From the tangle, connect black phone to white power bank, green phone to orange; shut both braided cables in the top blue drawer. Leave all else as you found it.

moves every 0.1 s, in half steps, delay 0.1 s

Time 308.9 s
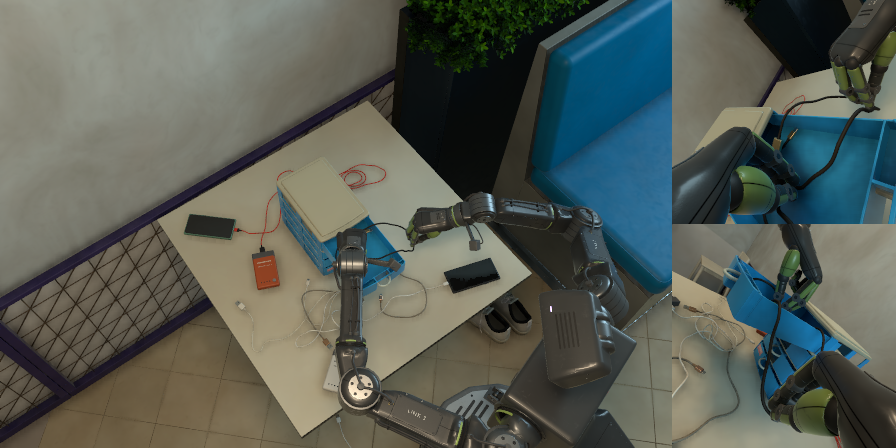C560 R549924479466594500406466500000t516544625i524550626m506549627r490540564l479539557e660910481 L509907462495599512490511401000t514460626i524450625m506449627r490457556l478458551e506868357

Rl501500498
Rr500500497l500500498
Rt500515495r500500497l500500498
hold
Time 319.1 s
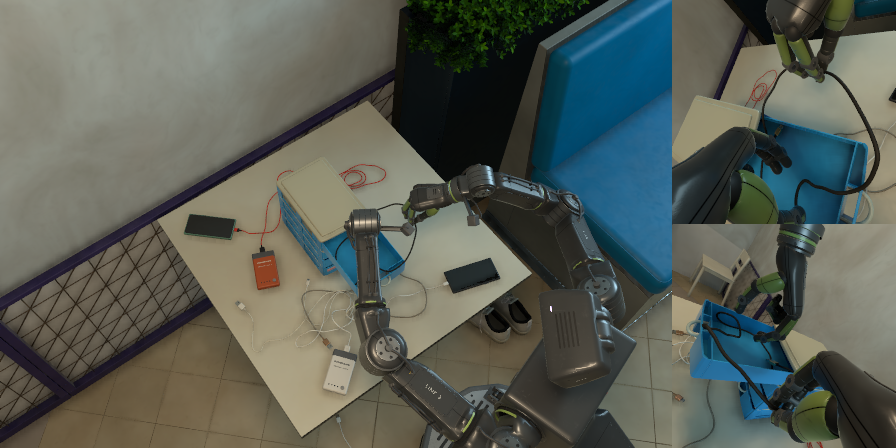C560 R546897480472596500404472501000t514540625i525550625m506551626r490543556l478542551e645898486 L515893457493596471493471405044t515483624i523424625m506424625r490459566l479461560e519854374

L502470498
hold
hold
L498498496
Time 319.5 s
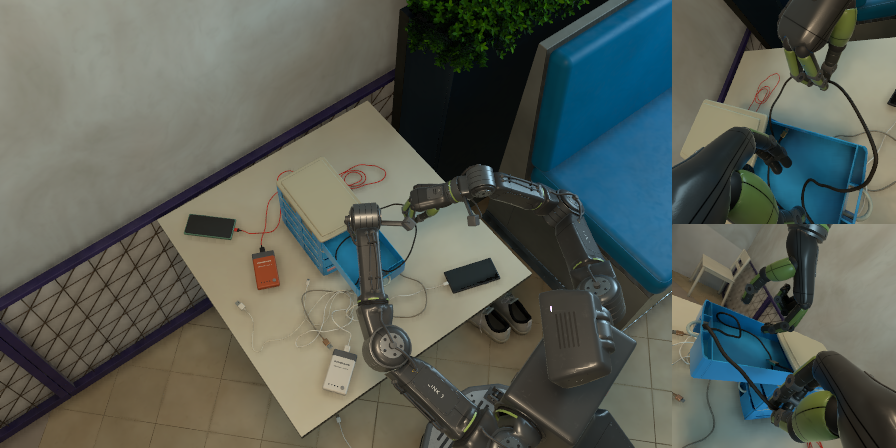C560 R546897480472596500404472500000t514540625i525550625m506551626r490543556l478542551e645898486 L516888457493596471493471405044t515483624i523424625m506424625r490459566l479461560e521851375

hold
hold
hold
L500498496
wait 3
L500466494e512482502
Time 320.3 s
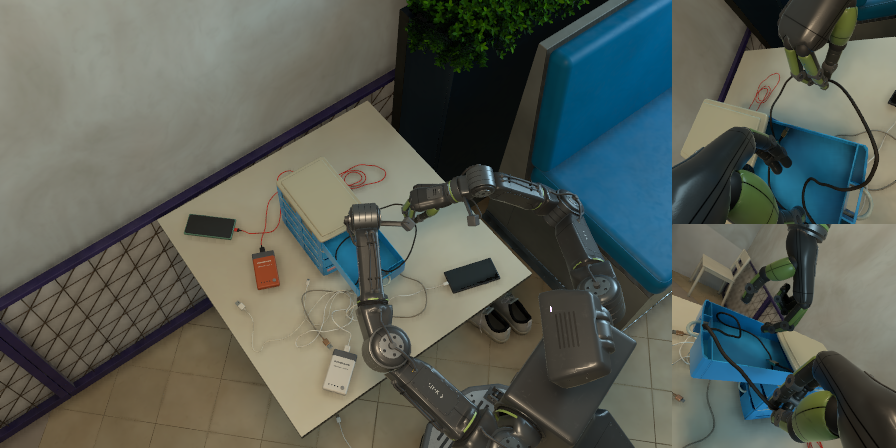C560 R546897480472596500404472500000t514540625i525550625m506551626r490543556l478542551e645898486 L515888457493596471493471405044t515483624i523424625m506424625r490459566l479461560e521851375

L498438488504500500500e512466496
R496494494 L496434468512496500500
R490494490500498498500 L488452444520492500500
R474492482502496496500 L482464426526492498500
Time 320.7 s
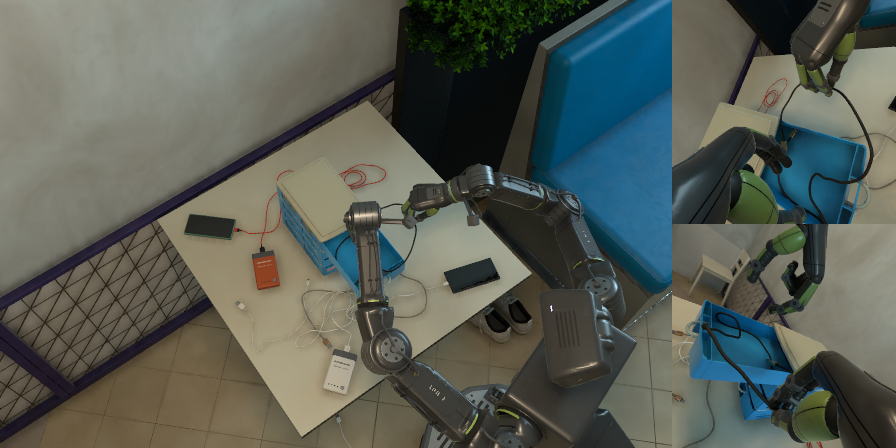C560 R545897480473596500404473500000t514540625i525550625m506551626r490543556l478542551e645898486 L515878453493597476495476403044t515483624i523424625m506424625r490459566l479461560e521846371

R462490474502492494500 L480472418530490496500
R454488470502490492500 L482474416532490496500
R452488468504490492500 L484474416532490496500
R450492466504490492500 L486474416530490498500e474518378
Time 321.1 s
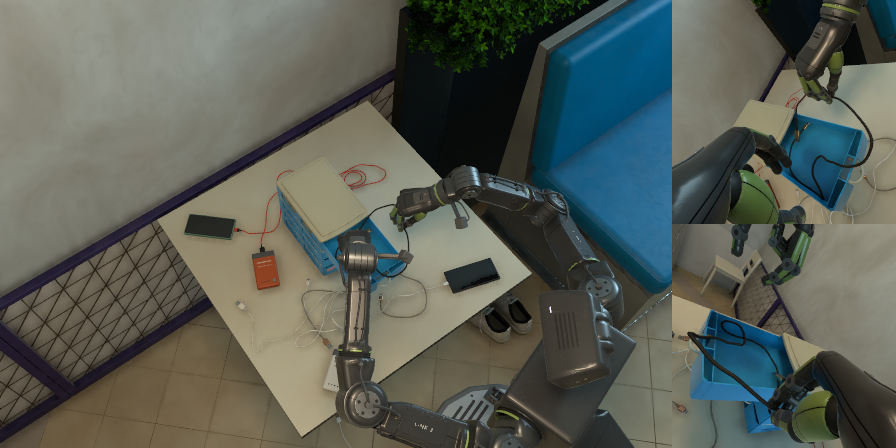C560 R537895475478597500403478494000t514540625i525550625m506551626r490543556l478542551e635896486 L510872436496600499502499400044t515483624i523424625m506424625r490459566l479461560e507847345

R450496466502488492500 L486476416530490498500e484520380
R450500466502488492500 L486476416530490498500
R450502466502488492500 L486478422528490496500
R452510468502488492500 L492486450516494498500
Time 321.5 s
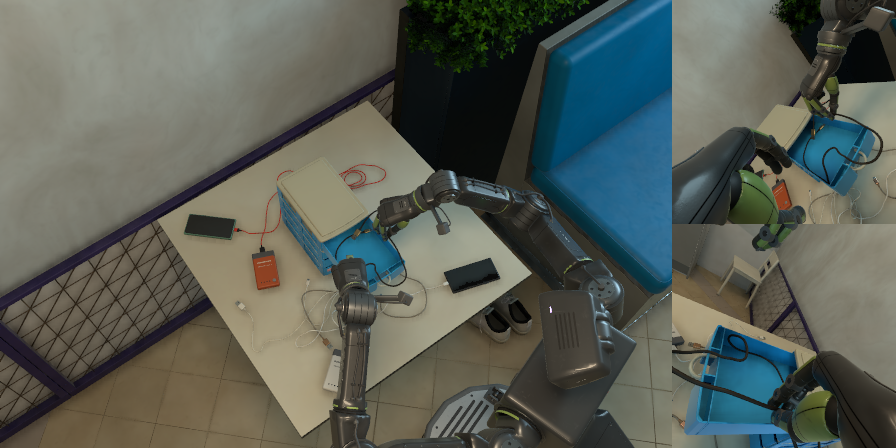C560 R526895468484599500402484485000t514540625i525550625m506551626r490543556l478542551e621892483 L507867420497598521510521403044t515483624i523424625m506424625r490459566l479461560e503852318

R456514472502486492500
R462522480502486494500
R466528486502486494500
R468532488502488496500 L502498500500500500500
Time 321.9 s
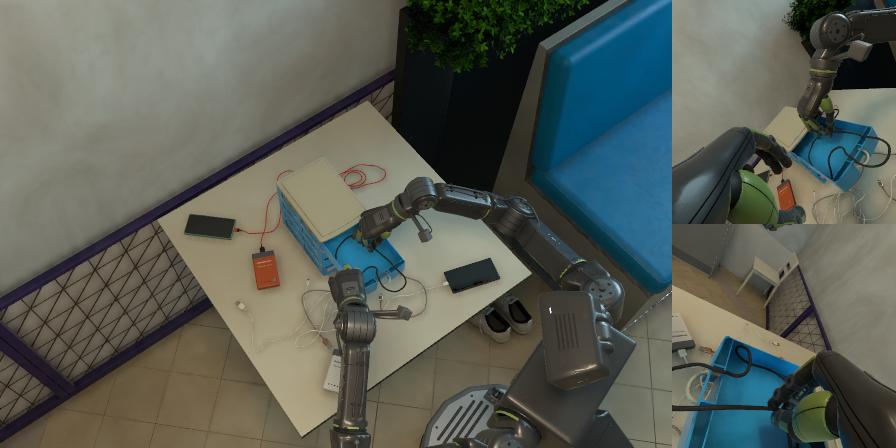C560 R518898463490599500403490476000t514540625i525550625m506551626r490543556l478542551e610890478 L506866416497597526511526404044t515483624i523424625m506424625r490459566l479461560e504855310

R468530488502488498500
R470526490502486500500
R470520496502488504500 L504498500
R474512508508500512500
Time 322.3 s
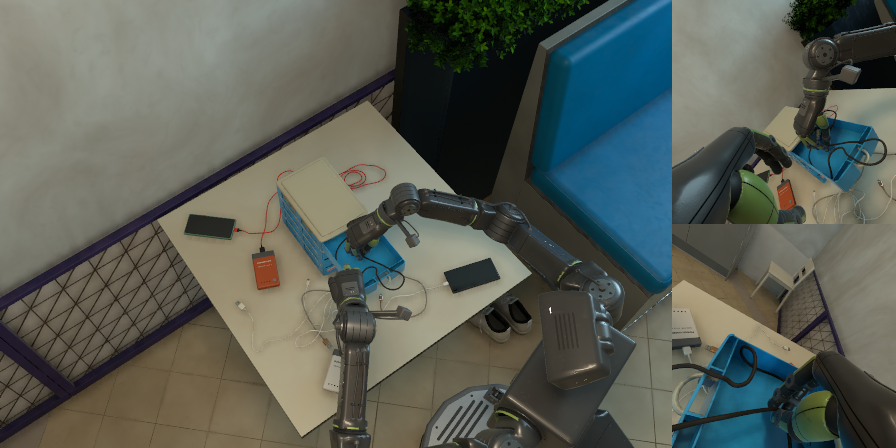C560 R510905460492600500406493467000t514540625i525550625m506551626r490543556l478542551e604891474 L506866416497597526511526404044t515483624i523424625m506424625r490459566l479461560e504855310

R480504514512510516500
R492498510508508512500
hold
R502498502
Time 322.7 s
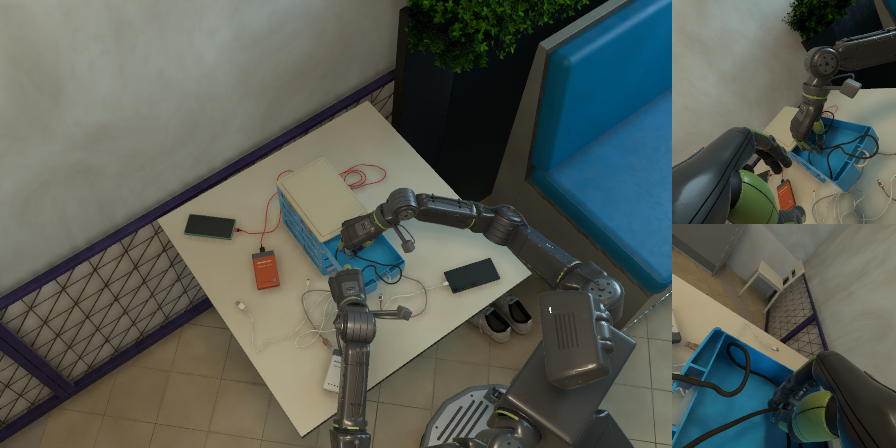C560 R505907462484598506406487468000t514540625i525550625m506551626r490543556l478542551e603893473 L506866416497597526511526404044t515483624i523424625m506424625r490459566l479461560e504855310

hold
hold
hold
R506496500 L504498502
L506498504
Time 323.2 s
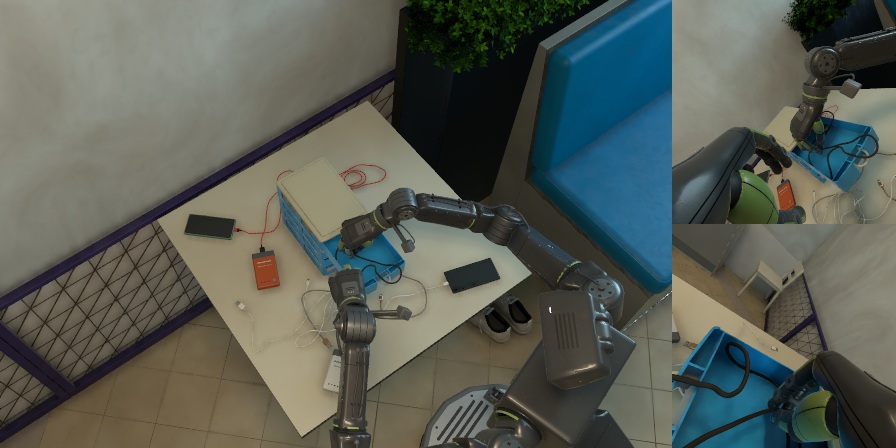C560 R505907463484598506406487468000t514540625i525550625m506551626r490543556l478542551e603893473 L506866416497597526511526404044t515483624i523424625m506424625r490459566l479461560e504855310

R506498502
hold
hold
L502496500
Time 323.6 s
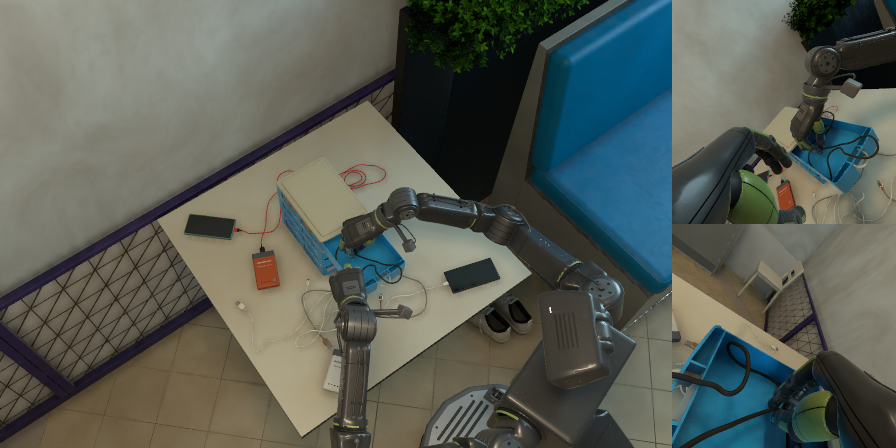C560 R506907463484598506406487468000t514540625i525550625m506551626r490543556l478542551e604893473 L507866416497597526511526404044t515483624i523424625m506424625r490459566l479461560e504855311

R500492500500502500500
R498474498496506500500
R494458498492508498500
R490452498490508498500
R486456496492508500500
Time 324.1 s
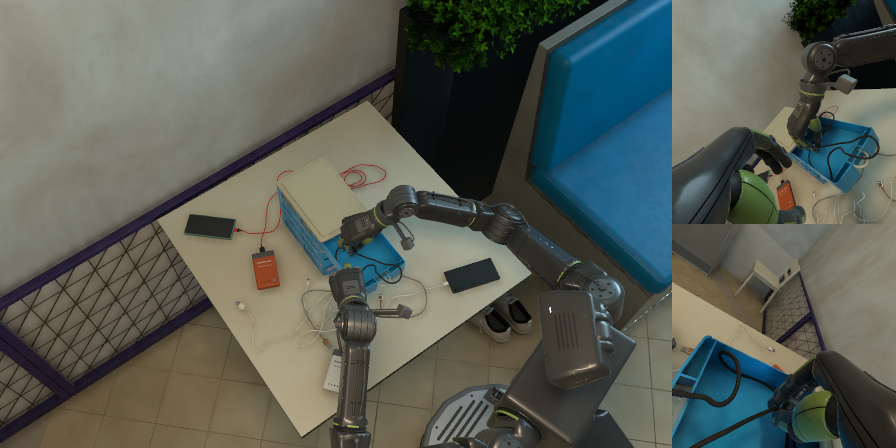C560 R505902463485599504405486472000t514540625i525550625m506551626r490543556l478542551e602890473 L506866416497597526511526404044t515483624i523424625m506424625r490459566l479461560e504855311

R476468494494508502500
R468482492496508504500
R462490488498508506500
R458492486500506506500
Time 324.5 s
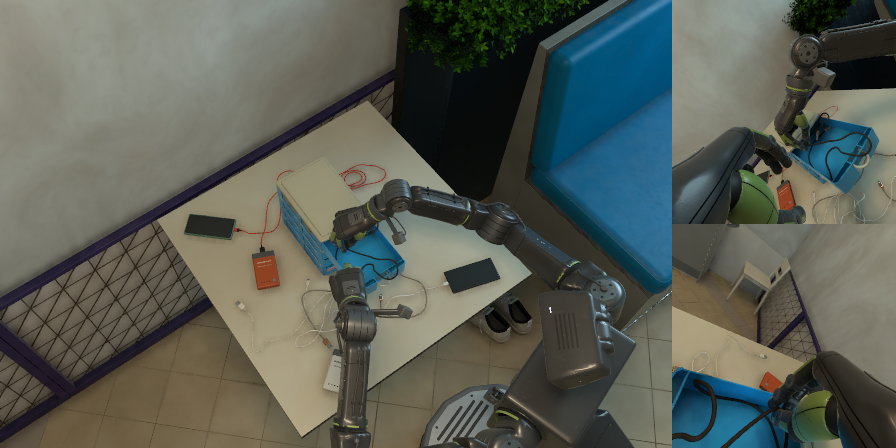C560 R499896461484599500404484478000t514540625i525550625m506551626r490543556l478542551e597885470 L506866416497597526511526404044t515483624i523424625m506424625r490459566l479461560e504855311

R456492486500506508500
R464492490500506506500 L504498500
R482496496
R496496498
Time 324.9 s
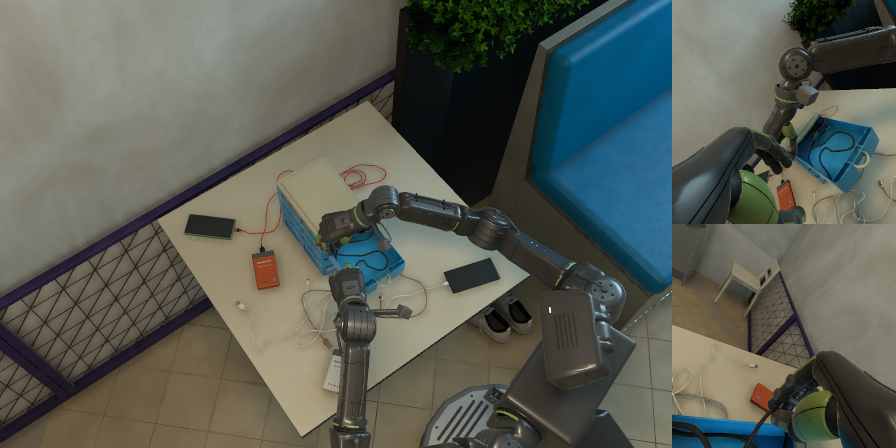C560 R490895459480598501403481483000t514540625i525550625m506551626r490543556l478542551e591883464 L506866416497597526511526404044t515483624i523424625m506424625r490459566l479461560e504855311

R504496500500500502500
R504496500
hold
hold
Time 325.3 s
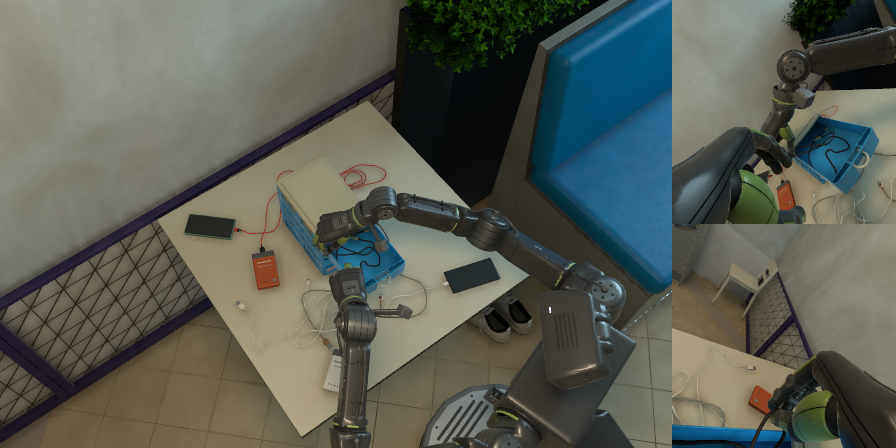C560 R489894458479598501404480483000t514540625i525550625m506551626r490543556l478542551e591883464 L507866416497597526511526404044t515483624i523424625m506424625r490459566l479461560e504855311

hold
R504498500
hold
hold
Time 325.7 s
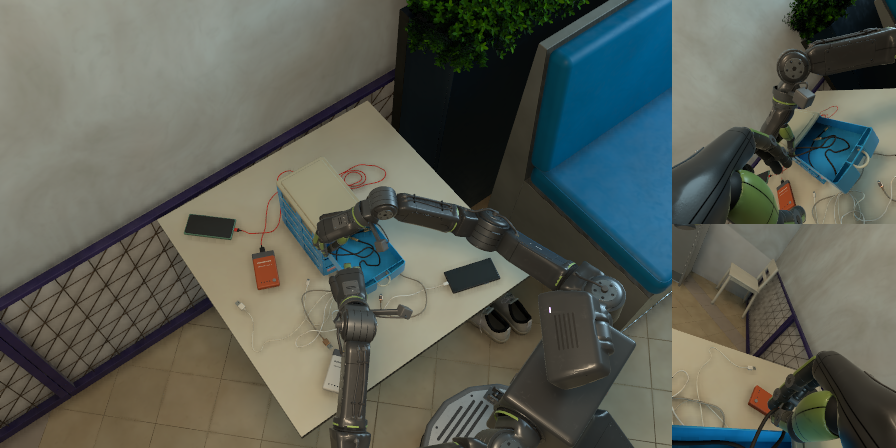C560 R489894458479598501404480483000t514540625i525550625m506551626r490543556l478542551e591883464 L507866416497597526511526404044t515483624i523424625m506424625r490459566l479461560e504855311

hold
hold
R524500508500502496500
R546502514498504494500
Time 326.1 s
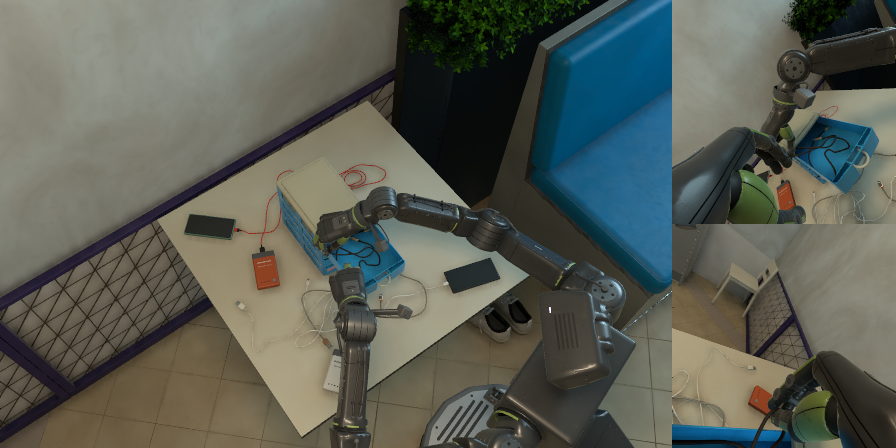C560 R489894458479598501404480483000t514540625i525550625m506551626r490543556l478542551e591883464 L507866416497597526511526404044t515483624i523424625m506424625r490459566l479461560e504855311

R554504518498504492500e536508532
R550508516500504492500
R540514510504504494500
R532524502506504496500
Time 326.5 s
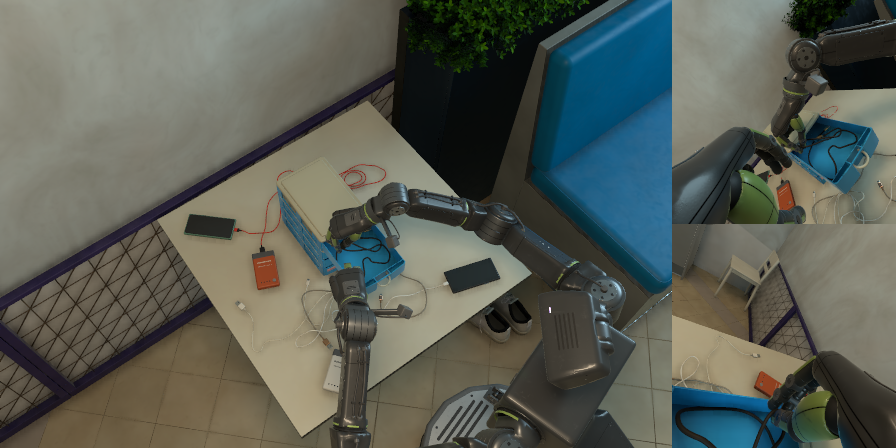C560 R499896462484599501402485486000t514540625i525550625m506551626r490543556l478542551e597885470 L507866416497597526511526404044t515483624i523424625m506424625r490459566l479461560e504855311

R526530500508506496500
R522534500510506498500
R522534498510504498500
R522534498508504498500t502514495i497494498m500494497
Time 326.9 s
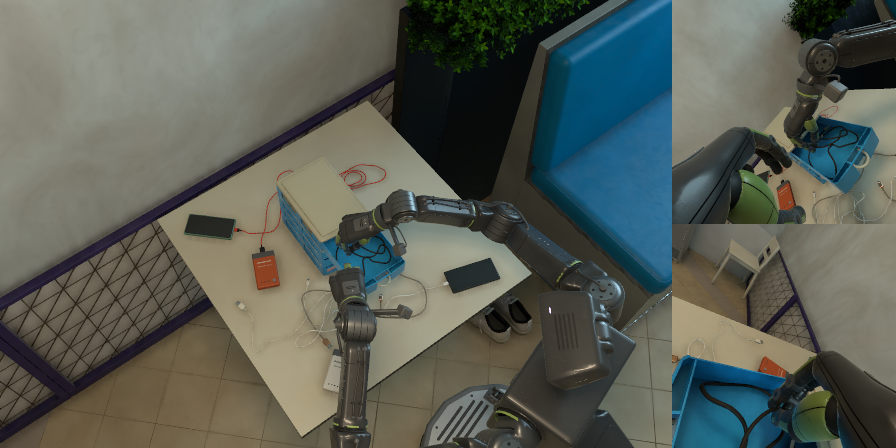C560 R504902462487599507401488489000t514540625i525550625m506551626r490543556l478542551e602889473 L506866416497597526511526404044t515483624i523424625m506424625r490459566l479461560e504855311

R516520500t501505498i499502500m501502499r500499502l500499501
R510506500500502498500t501488500i501516502m501516500r500499504l500499503
R508496500498502496500t501476500i502527501m500526500r500496507l501497506
R508496500t500473500i500522500m500525500r500498508l501498507
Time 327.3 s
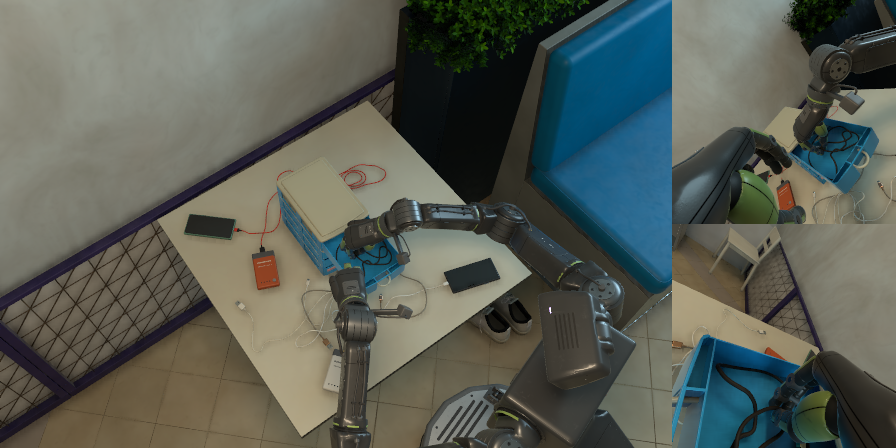C560 R507907462488599511401489491000t515540624i524554626m507555625r490542558l478541552e605892474 L507866416497597526511526404044t515483624i523424625m506424625r490459566l479461560e504855311

R508496500498500498500t500483499i498515498m500514499
R508498500496500496500m500504500
R508496500t500498500l500500501
R508496500498502498500i500501500
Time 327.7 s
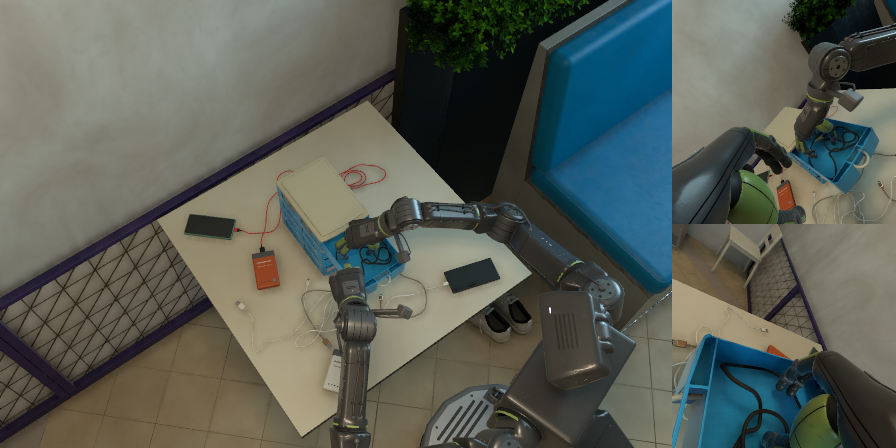C560 R509907462491599509401492492047t515516624i524577625m507579625r490540565l479539559e605892474 L507866416497597526511526404044t515483624i523424625m506424625r490459566l479461560e504855311

R508498502498502496500
R508498502498502496500
R508498500
R508498500498500498500
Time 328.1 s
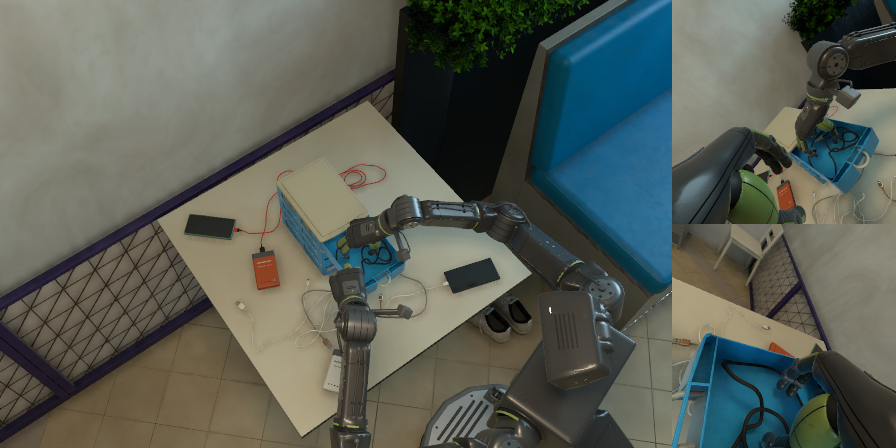C560 R510907462494599508400494493048t515515624i524579625m507578626r490540566l479539559e605891474 L507866416497597526511526404044t515483624i523424625m506424625r490459566l479461560e504855311

R508496500496500496500
R508492500496502494500
R506484500496502494500
R506476500496500492500
